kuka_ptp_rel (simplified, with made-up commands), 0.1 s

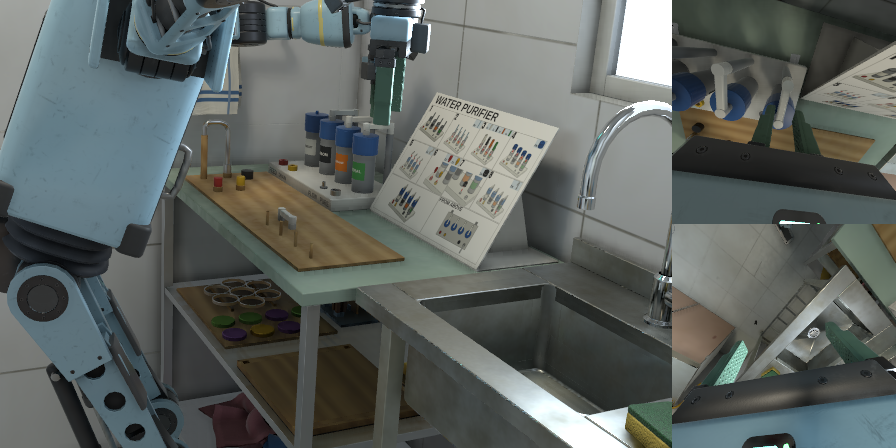R joints 10 110 27 126 -64 91 -112, 334 -371 353, -1 0 -100, 42 91 0, 110. L joints 99 52 -73 72 -99 96 30, 571 424 209, 0 0 -100, 20 -98 0, 26. Torso joints 462. Base. Camera -36 -1508 543, 25 93 -28, 97 -24 6

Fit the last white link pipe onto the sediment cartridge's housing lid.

L: PTP_REL {A1 0.35, A2 1.20, A3 0.25, A4 5.34, A5 1.03, A6 1.18, A7 -0.21}
L: GRIP(28.7)
